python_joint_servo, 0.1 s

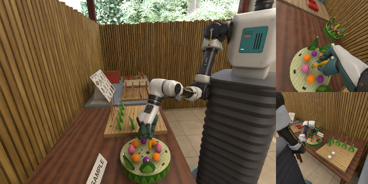R joints 16 0 97 6 -76 -9, 525 -213 111, 0 0 -100, 99 17 0, 6, tips 15 36 124, 24 54 125, 6 58 125, -10 43 56, -22 42 51. Torso joints 448. Base. Camera 888 131 493, -62 -71 -33, -74 67 -4
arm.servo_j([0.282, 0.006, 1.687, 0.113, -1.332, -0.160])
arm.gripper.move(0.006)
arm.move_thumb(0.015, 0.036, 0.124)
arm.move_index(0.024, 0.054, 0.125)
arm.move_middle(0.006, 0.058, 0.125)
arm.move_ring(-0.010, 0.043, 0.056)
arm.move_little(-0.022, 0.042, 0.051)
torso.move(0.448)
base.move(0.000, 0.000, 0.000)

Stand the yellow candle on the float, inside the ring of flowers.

arm.servo_j([0.276, 0.009, 1.678, 0.127, -1.317, -0.164])
arm.gripper.move(0.000)
arm.move_thumb(0.015, 0.043, 0.122)
arm.move_index(0.023, 0.052, 0.125)
arm.move_middle(0.006, 0.053, 0.123)
